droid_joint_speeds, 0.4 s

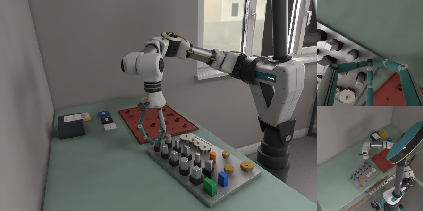R joints 123 18 -111 77 -66 82 -51, 612 17 895, 0 1 -100, 25 -97 -1, 16, tips 0 -14 199, 12 7 199, -13 8 199. Torso joints 207. Base. Camera 806 703 1301, -28 -90 -34, -95 31 -5

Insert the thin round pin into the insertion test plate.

[0.03, 0.00, 0.02, -0.01, 0.02, 0.04, 0.00, 0.88, 0.000, -0.003, 0.000, 0.000, 0.000, 0.000, -0.003, 0.003, 0.000, 0.000, 0.000, 0.000, 0.000]
